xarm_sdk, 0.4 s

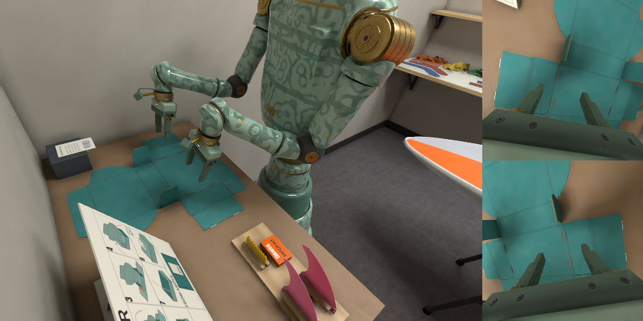R 493 -173 890, 17 22 -96, 24 -96 -17, 70. L 435 72 893, 27 -11 -96, 24 -95 18, 70. Base. Camera 585 665 1422, -36 -69 -62, -91 40 8
right.set_servo_cartesian([493.2, -172.6, 890.3, -169.7, -12.3, 11.7])
right.set_gripper_position(541)
left.set_servo_cartesian([435.3, 71.9, 892.6, 169.3, -13.2, 16.9])
left.set_gripper_position(541)
base.move(0.0, 0.0, 0.0)

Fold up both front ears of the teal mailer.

right.set_servo_cartesian([425.6, -212.4, 868.1, -174.1, -11.5, 12.7])
left.set_servo_cartesian([357.5, 76.5, 870.6, 173.8, -12.3, 15.7])
base.move(0.1, -0.2, 0.0)
